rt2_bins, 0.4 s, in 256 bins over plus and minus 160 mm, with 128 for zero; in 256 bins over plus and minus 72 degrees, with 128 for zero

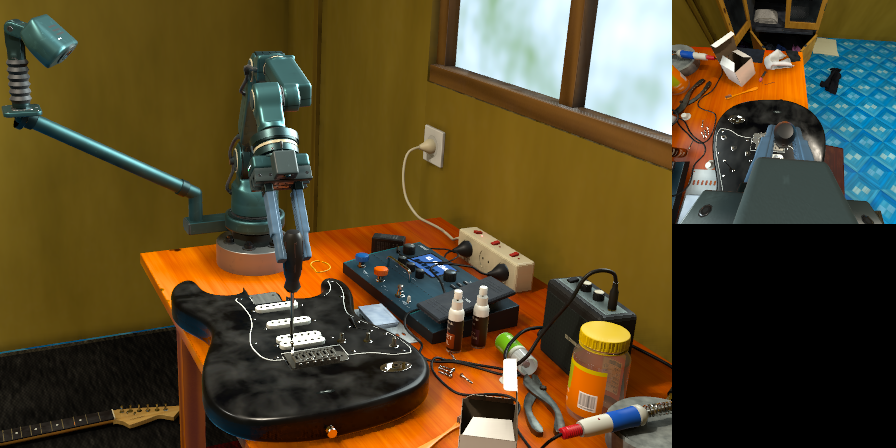R 460 -97 926, 63 -6 -77, -8 -100 0, 23. Camera 1474 -485 1359, -86 38 -34, 40 92 3

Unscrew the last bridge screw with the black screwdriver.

0 128 127 128 128 127 97 255
